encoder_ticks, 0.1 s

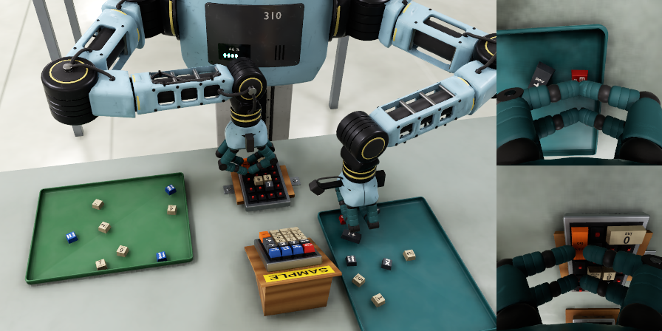R joints 87 22 -95 130 78 -88 8, 289 -12 29, 9 2 -100, -18 98 0, 6, tips 19 -11 109, 19 11 109, -19 8 107, -19 -9 107. L joints 87 55 -98 120 -98 88 -106, 398 205 7, -1 10 -100, -99 -15 0, 0, tips 19 5 108, 19 -6 107, -19 -6 108, -19 5 109. Torso joints 657. Base. Camera 1044 -3 781, -72 -1 -70, -1 100 0
3036,2300,964,3525,2939,1050,2138,6,19,-11,109,19,11,109,-19,8,107,-19,-9,107,3038,2678,937,3416,931,3044,842,0,19,5,108,19,-6,107,-19,-6,108,-19,5,109,657,0,0,2048

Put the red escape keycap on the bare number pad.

3041,2299,973,3523,2949,1045,2137,5,19,-10,109,19,10,109,-19,5,109,-19,-6,109,3036,2691,935,3403,927,3040,818,0,19,-5,99,19,10,94,-19,11,94,-19,-11,93,656,0,0,2048
